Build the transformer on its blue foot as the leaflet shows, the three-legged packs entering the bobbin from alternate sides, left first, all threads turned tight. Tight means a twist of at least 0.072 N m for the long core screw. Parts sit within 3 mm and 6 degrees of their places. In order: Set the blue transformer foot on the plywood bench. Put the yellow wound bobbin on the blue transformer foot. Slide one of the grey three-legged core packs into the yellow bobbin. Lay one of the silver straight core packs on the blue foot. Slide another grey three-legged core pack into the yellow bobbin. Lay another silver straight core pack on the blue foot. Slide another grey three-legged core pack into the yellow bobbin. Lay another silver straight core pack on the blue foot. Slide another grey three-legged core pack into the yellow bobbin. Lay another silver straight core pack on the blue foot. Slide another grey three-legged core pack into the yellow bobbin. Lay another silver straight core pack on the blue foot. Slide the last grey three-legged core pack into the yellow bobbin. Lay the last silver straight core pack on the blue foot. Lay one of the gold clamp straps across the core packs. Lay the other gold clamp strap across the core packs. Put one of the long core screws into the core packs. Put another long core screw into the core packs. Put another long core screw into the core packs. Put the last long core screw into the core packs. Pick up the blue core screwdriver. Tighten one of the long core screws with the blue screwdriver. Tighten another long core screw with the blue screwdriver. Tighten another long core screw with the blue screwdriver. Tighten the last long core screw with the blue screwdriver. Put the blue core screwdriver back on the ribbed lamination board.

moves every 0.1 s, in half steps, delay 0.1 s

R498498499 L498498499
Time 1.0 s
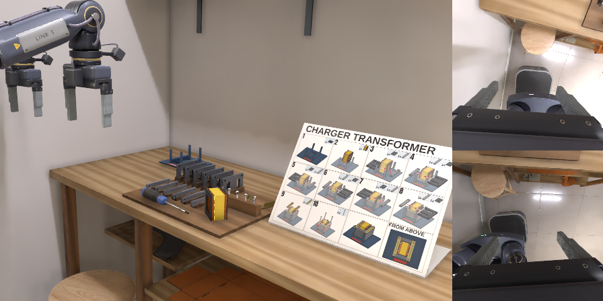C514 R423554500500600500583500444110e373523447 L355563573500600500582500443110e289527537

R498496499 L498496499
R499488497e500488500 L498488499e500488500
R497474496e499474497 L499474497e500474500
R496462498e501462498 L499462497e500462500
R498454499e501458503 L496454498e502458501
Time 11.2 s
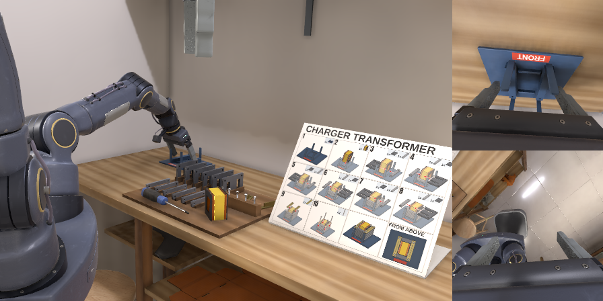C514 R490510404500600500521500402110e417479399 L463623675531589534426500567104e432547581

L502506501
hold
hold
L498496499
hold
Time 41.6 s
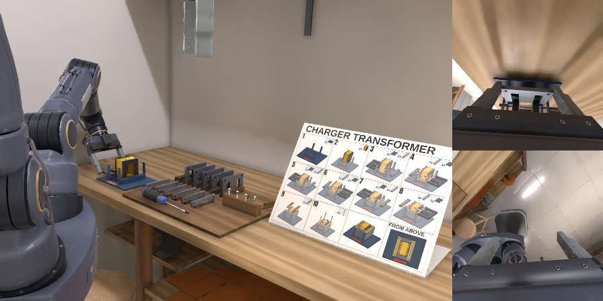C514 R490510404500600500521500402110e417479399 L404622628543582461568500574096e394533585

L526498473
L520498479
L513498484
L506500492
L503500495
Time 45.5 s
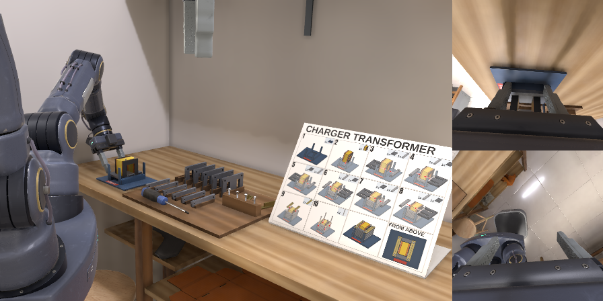C514 R490510404500600500521500402110e417479399 L406618627541583463567499574060e396527583

L508424481532500533540
L539426457539500541540
L558448442537500540536
L573470439536500539500
L579486440534500538500
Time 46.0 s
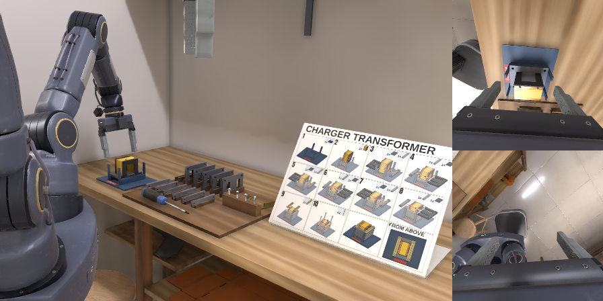C514 R490510403500600500521500402110e417479399 L416603617510599493567498574100e406498559

L586500441534500538500
L587512442536500539500
L586522446536500539500
L586528446536500542500
L581528446536500542500
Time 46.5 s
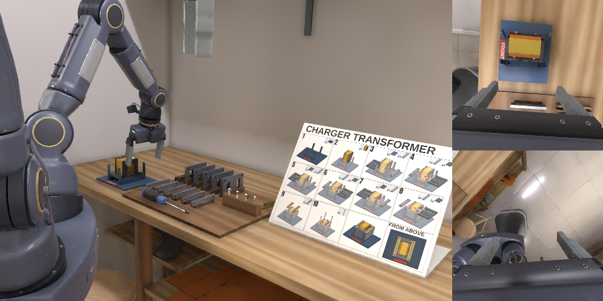C514 R490510404500600500521500402110e417479399 L439607602475594524568499573110e427494543

L573522448536500539500
L555512457529500531500e608548429
L537506465522500523500e572540446
L517502482
L506500492503500504500
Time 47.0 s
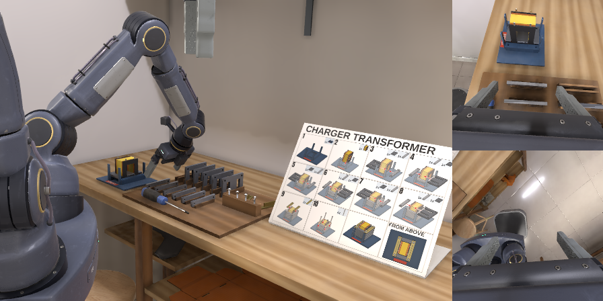C514 R490510403500600500521500402110e417479399 L452611592453577544568500573110e452504527

L498500499
L498500499500500500500
L498500499
hold
hold
hold
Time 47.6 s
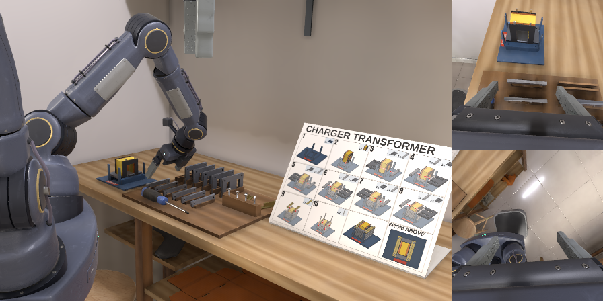C514 R490510403500600500521500402110e417479399 L452611592453576544568500573110e452504527

L485520510
L474538520
L473542522
L480532516
L486518509498500499500
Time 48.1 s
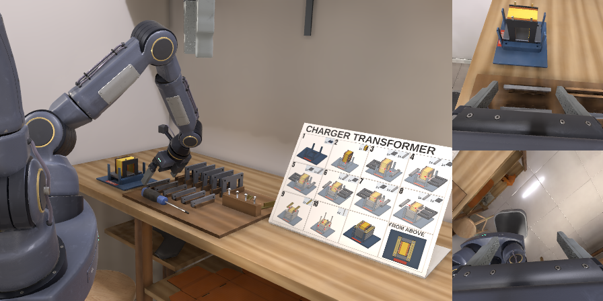C514 R490510404500600500521500402110e417479399 L447619596453576544568500573110e456509531

hold
L498498499500500500500
hold
L500498500500500500496
hold
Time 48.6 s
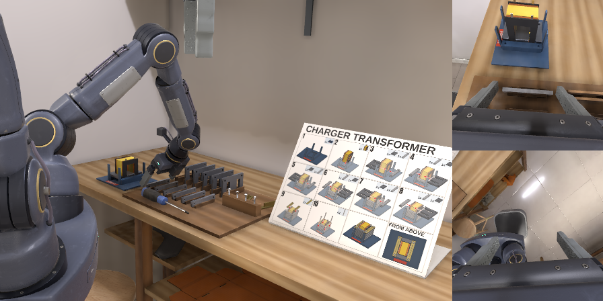C514 R490510403500600500521500402110e417479399 L447620597453577543568500573110e456510531

hold
hold
hold
L498500499500500500496
hold
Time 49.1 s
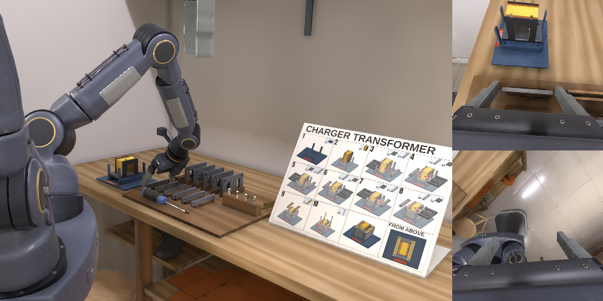C514 R490510403500600500521500402110e417479399 L447620597453577543568500573102e456510531

L498498499500500500496
hold
L498498499500500500496
hold
L498500499500500500496
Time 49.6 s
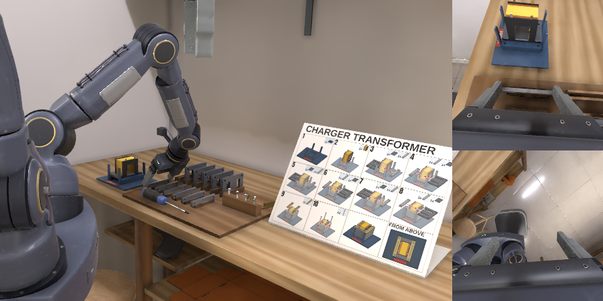C514 R490510403500600500521500402110e417479399 L447620597452577543568501573096e456510531

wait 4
L498474499
L497452501500502500500
L498450504496516495500
L494468506489532494500
L495482509484548492500
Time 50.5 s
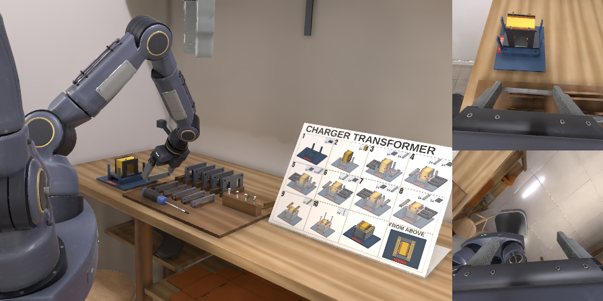C514 R490510403500600500521500402110e417479399 L447612597458579545574501568096e448501531

L495490509480560491500
L497494505476564494500
L497498501475562496500
L498500499471564498500
L497500496471562503500
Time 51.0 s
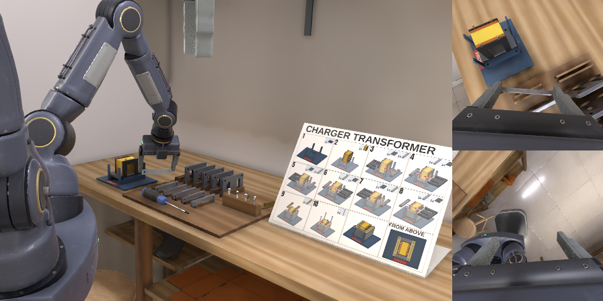C514 R490510403500600500521500402110e417479399 L446611599487589543598506519096e426492540

L497498496472562506500
L497500494470562509500
L495500493469564511500
L496500491470562514500
L493500492473562517500
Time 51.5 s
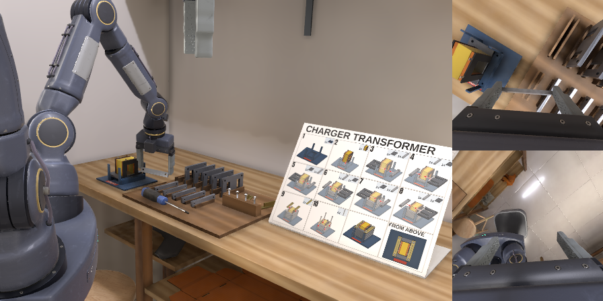C514 R490510404500600500521500402110e417479399 L445611597498598520591510461096e412493551

L490500493474562520500
L488500493475562521500
L487500495477560522500
L486500497480562525500
L483500498481562526500
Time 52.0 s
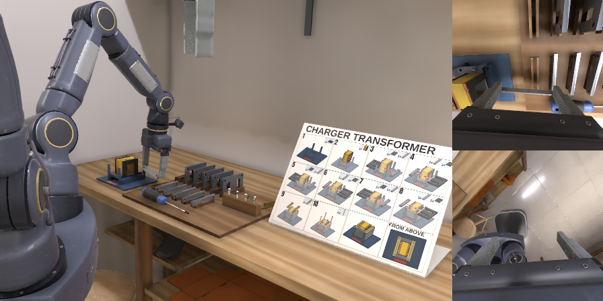C514 R490510404500600500521500402110e417479399 L443611596485599502554509416096e414498557

L481500501484564526500
L479500505488564527500
L477502508493562526500
L476506510494564524500
L475510514497564523500
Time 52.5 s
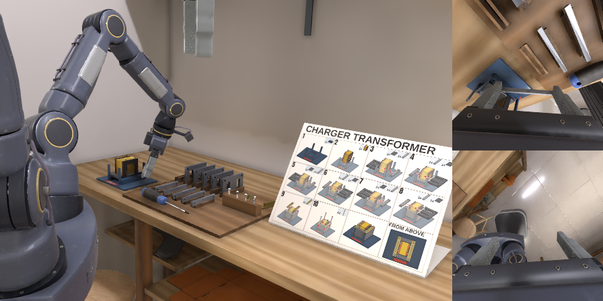C514 R490510404500600500521500402110e417479399 L438612598463593506496505400096e419502559

L475512516501564523500
L474516520505564521500
L475520521507560517500e508504502
L479518518506550514500e505504503
L484514512506536510500
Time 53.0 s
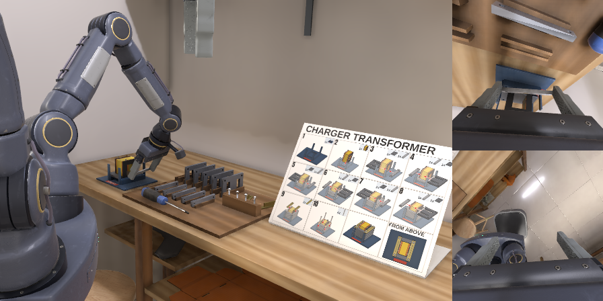C514 R490510404500600500521500402110e417479399 L432617603456584532442500419096e422503559

L493506505504518505500
hold
hold
L493502505500506500500
L486506513500512500500
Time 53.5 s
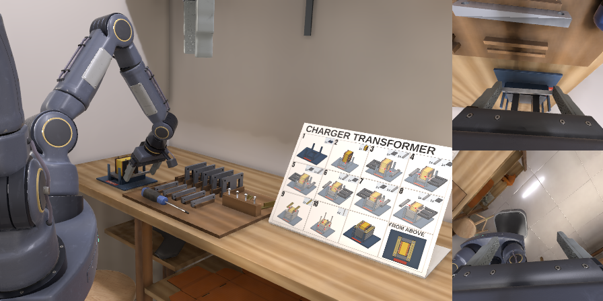C514 R490510404500600500521500402110e417479399 L431619604458582539432500426096e422503559

L484506514
L484504512
L489502503
L492500498
L493498501500496500500
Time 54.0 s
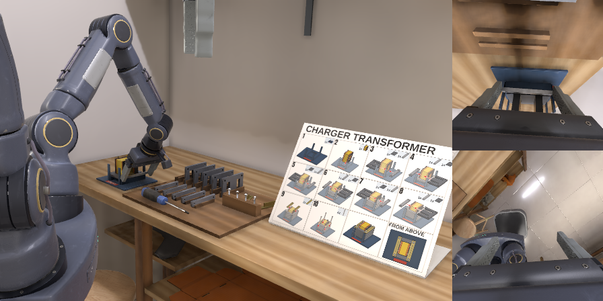C514 R490510404500600500521500402110e417479399 L427620607460582541429500430096e422503560

L493500505500492500500
L495504504500492500500
L499506502
L500506500
L500508500
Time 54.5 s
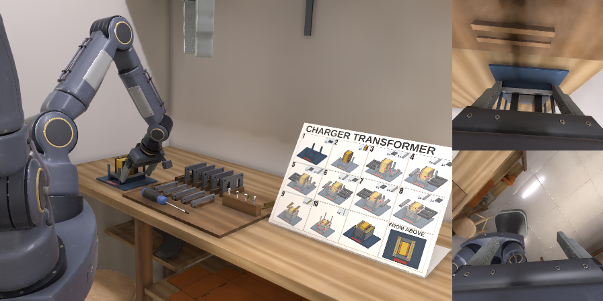C514 R490510403500600500521500402110e417479399 L427621608457582539432500426096e422505561

hold
L497500501
L496498503
L494498503
hold
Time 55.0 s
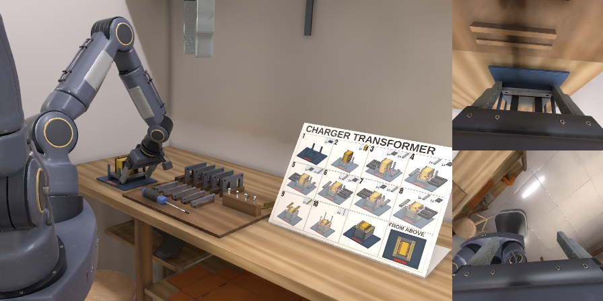C514 R490510404500600500521500402110e417479399 L426622609458582538432500426096e422505561

hold
L497498501502502501510
hold
hold
hold
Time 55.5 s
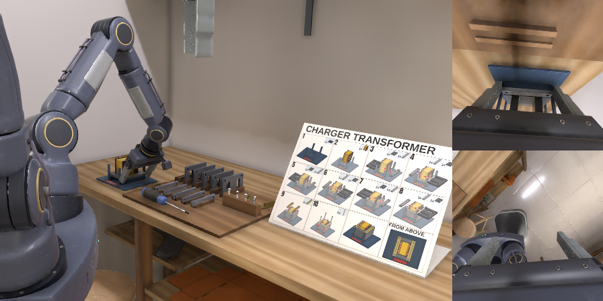C514 R490510404500600500521500402110e417479399 L426622609458582539432500427101e422505561

L497500496500500500500
L506498489
L516498483
L514498487
hold
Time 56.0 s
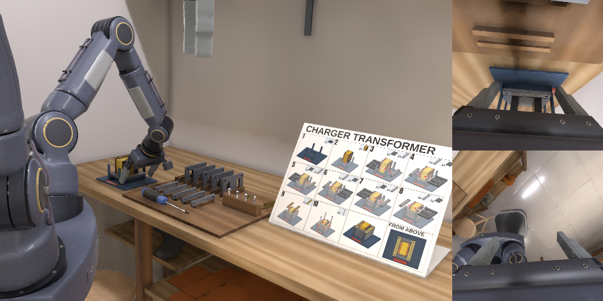C514 R490510404500600500521500402110e417479399 L428622607458582539432500427106e423505561

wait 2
L498498499500500500460
L498498499500500500460
L498498499500500500460
hold
L498498499501500498461
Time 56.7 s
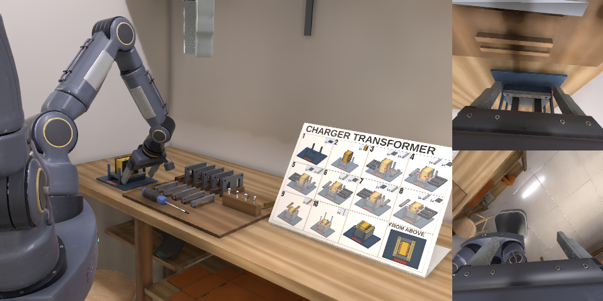C514 R490510404500600500521500402110e417479399 L428622607458582539432500427084e423505561

hold
L499498497500500500500
hold
hold
hold
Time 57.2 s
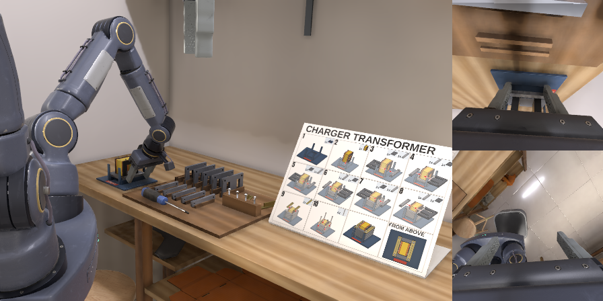C514 R490510404500600500521500402110e417479399 L429622607458582539432500427060e423505561

L495498502
L487500507
L486500509500498500500
hold
hold
hold
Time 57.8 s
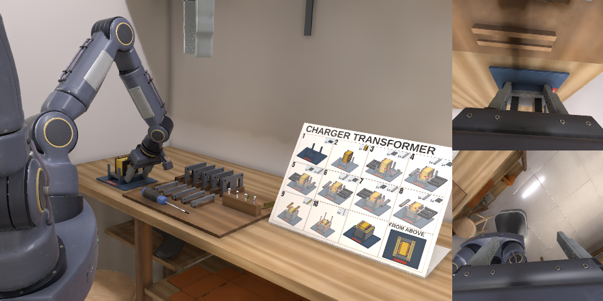C514 R490510404500600500521500402110e417479399 L427622608458582539433500426060e423505561

L516482483499496497540
L536466471498488495540
L545462474495468488540
L544470485492448485540
L542474493492438480530
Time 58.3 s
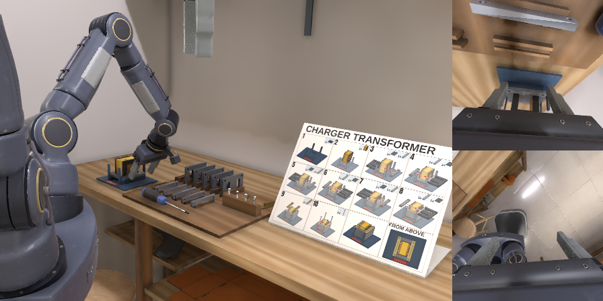C514 R490510403500600500521500402110e417479399 L434616604457585530446502416087e422503560

L545474492495438475500
L546472495499440472500
L548472496503440472500
L547474498505440473500
L546476499508440472500
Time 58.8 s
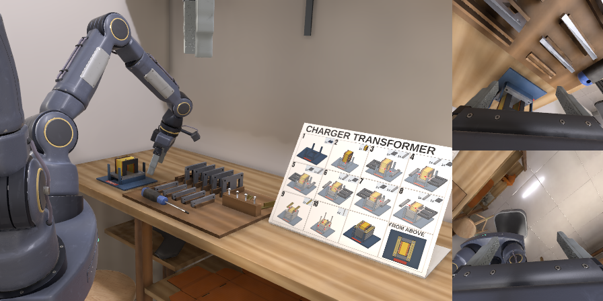C514 R490510404500600500521500402110e417479399 L447609603468595506500507400110e420502560

L546476502512440470500
L544478503513442471500
L540482501516442474500
L539486503519442474500
L537486506520444475500
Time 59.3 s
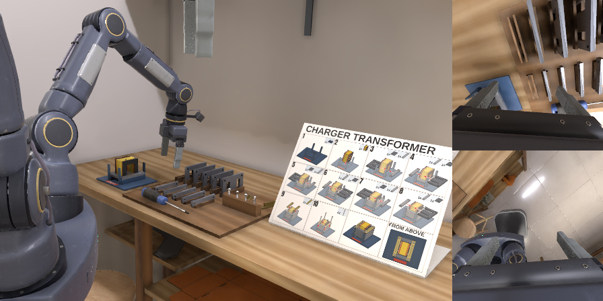C514 R490510404500600500521500402110e417479399 L459604603490599507554511417110e418499556

L535488507522442476500
L532490508523442478500
L530492507524440481500
L529496509525440484500e528494477
L528498508525440486500e538500475
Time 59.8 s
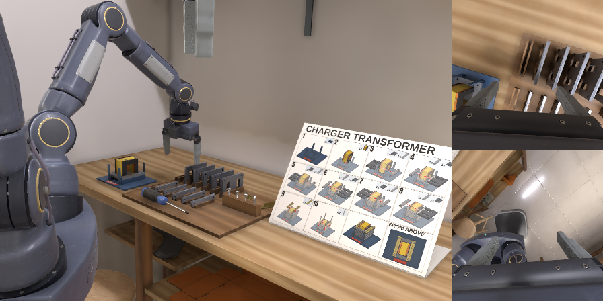C514 R490510404500600500521500402110e417479399 L468602606501597525591509459110e422496550

L524498506526438489500
L522498505525440491500
L522498505526438494500
L521500507527436496500
L522502505525436500500
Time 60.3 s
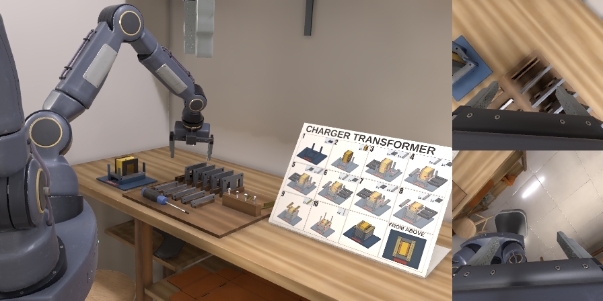C514 R490510404500600500521500402110e417479399 L475602608489589545599505515110e439500541

L521500502521436502500
L521500500520440506500
L521498500516442508500
L517498498512454507500
L512498499509466505500
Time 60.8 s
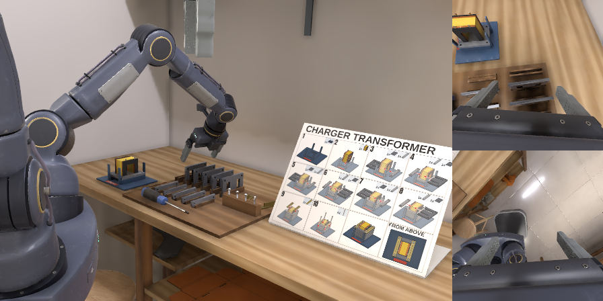C514 R490510403500600500521500402110e417479399 L481602608459579546575501566110e457514537

L504498500505482503500
hold
hold
L485520510
L473538522
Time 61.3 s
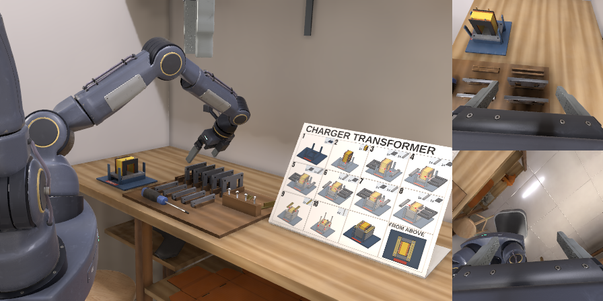C514 R490510403500600500521500402110e417479399 L482602609452577543567500574110e460518538

L471542525
L478532520
L486518509
hold
hold
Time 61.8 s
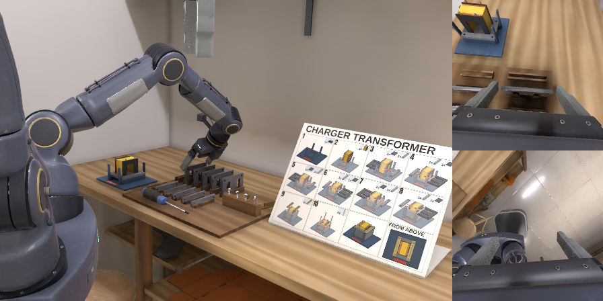C514 R490510404500600500521500402110e417479399 L476611613452576543567500574110e460521541

hold
L498498499500500500460
L498498499500500500460
L498498499500500500460
hold
L498498499500500500460
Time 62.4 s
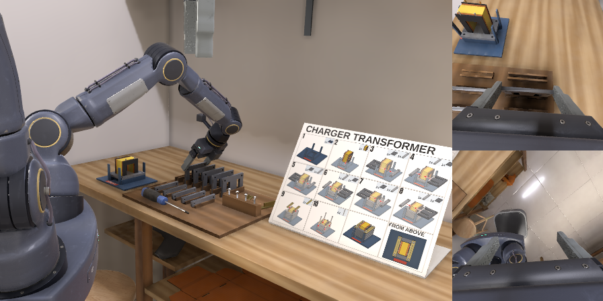C514 R490510404500600500521500402110e417479399 L477611613452576543568500574096e460521541

L498498499500500500490
L498498499500500500490
L498498499500500500490
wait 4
L498474499
L498448499
L496434498500502500500
L492438498500506500500
